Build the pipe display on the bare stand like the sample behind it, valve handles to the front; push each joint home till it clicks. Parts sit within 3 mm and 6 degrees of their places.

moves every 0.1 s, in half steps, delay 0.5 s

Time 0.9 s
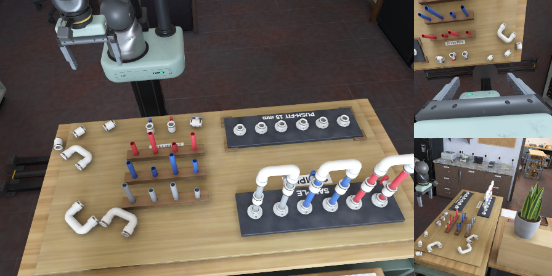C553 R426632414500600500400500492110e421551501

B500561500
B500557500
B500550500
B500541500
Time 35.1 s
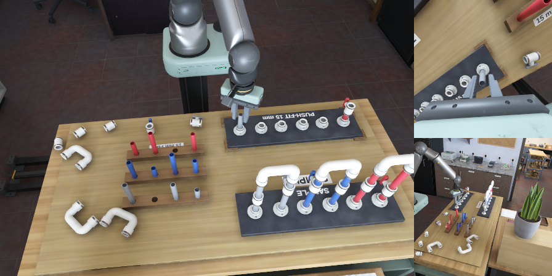C553 R521680404501600500410501543025e493562467

R436446504498508504500
R415466506497510505500
R398486508495512504500
R390496508495512504500
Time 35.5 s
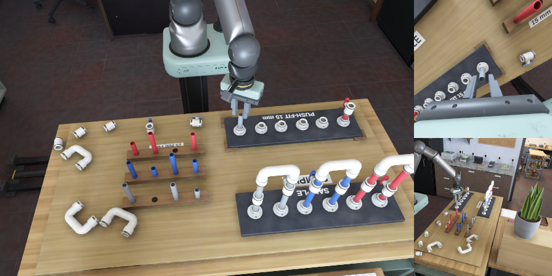C553 R519672404501600499410501543025e490560472

R386500508494512506500
R389500507494512506500
R388500509494512506500
R386500508494512506500
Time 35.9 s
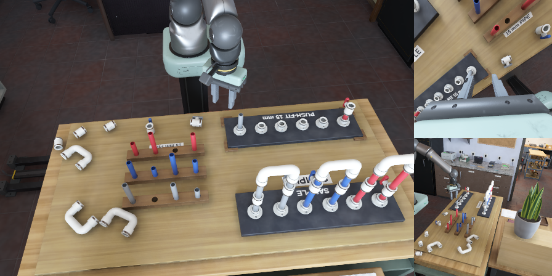C553 R505663405498600497413500549040e486557480

R386500508497512505500
R386500508495512504500
R386500508494512506500
R388500509494512506500
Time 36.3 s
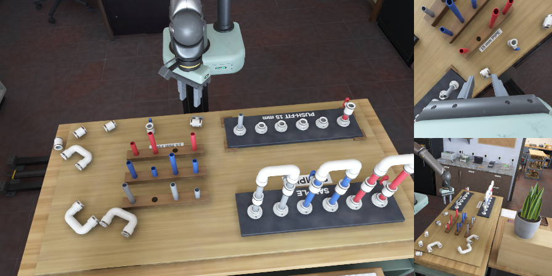C553 R477663408493600493418499558040e479554487

R389502507494512506500
R394510506493512505500
R402526508493512505500
R415548506494512503500
